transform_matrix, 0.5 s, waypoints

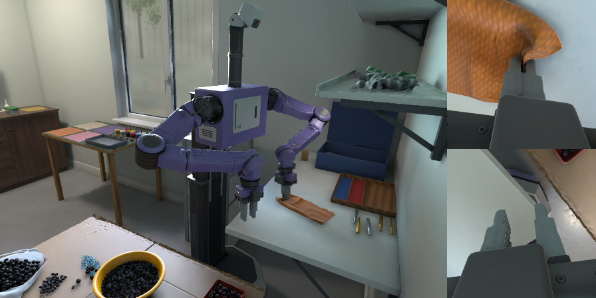R 343 -255 92, 1 0 -100, -32 -95 0, 30. L 309 96 14, 13 -2 -99, -99 9 -13, 4. Base. Camera 842 -967 651, -62 71 -33, 75 67 2
right matrix: 0.949 -0.315 0.008 0.343 -0.315 -0.949 -0.003 -0.255 0.008 0.000 -1.000 0.092; gripper: 0.030
left matrix: -0.094 -0.987 0.133 0.309 -0.996 0.093 -0.016 0.096 0.003 -0.134 -0.991 0.014; gripper: 0.004
base: 0.000 0.000 0.000

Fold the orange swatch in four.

right matrix: 0.949 -0.315 0.007 0.343 -0.315 -0.949 -0.003 -0.255 0.008 0.000 -1.000 0.092
left matrix: -0.090 -0.984 0.152 0.311 -0.996 0.089 -0.016 0.096 0.002 -0.153 -0.988 0.036; gripper: 0.005
